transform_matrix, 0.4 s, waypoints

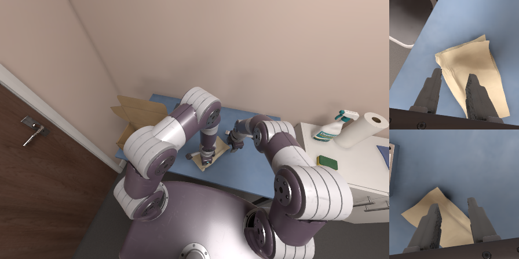R 462 -97 891, 5 2 -100, -93 -37 -5, 40. L 342 47 894, 7 5 -100, 92 38 8, 37. Base. Camera 12 17 1670, 55 14 -82, 24 -97 0
right matrix: 0.376 -0.926 0.047 0.462 -0.927 -0.375 0.023 -0.097 -0.004 -0.052 -0.999 0.891; gripper: 0.040
left matrix: -0.384 0.921 0.065 0.342 0.923 0.382 0.048 0.047 0.020 0.079 -0.997 0.894; gripper: 0.037
base: 0.000 0.000 0.000

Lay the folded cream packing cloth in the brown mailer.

right matrix: 0.229 -0.973 0.011 0.456 -0.973 -0.229 0.009 -0.094 -0.006 -0.012 -1.000 0.900
left matrix: -0.238 0.971 0.027 0.351 0.971 0.238 0.018 0.054 0.011 0.031 -0.999 0.904; gripper: 0.040
